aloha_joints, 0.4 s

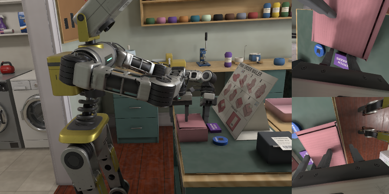R joints 75 9 -87 91 75 -90 -12, 398 35 946, 1 0 -100, -100 -7 -1, 55. L joints 60 24 -61 66 87 -82 35, 519 79 919, -12 -47 -87, -6 88 -47, 41. Torso joints 479. Base. Camera 385 -996 1375, -12 95 -30, 99 11 -5
[1.050, 0.417, -1.071, 1.152, 1.510, -1.427, 0.609, 0.37, 1.312, 0.155, -1.527, 1.593, 1.309, -1.576, -0.213, 0.50, 0.479, 0.000, 0.000, 0.000]

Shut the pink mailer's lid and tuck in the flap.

[1.051, 0.417, -1.071, 1.151, 1.511, -1.427, 0.608, 0.37, 1.301, 0.151, -1.536, 1.584, 1.300, -1.568, -0.215, 0.49, 0.479, 0.000, 0.000, 0.000]
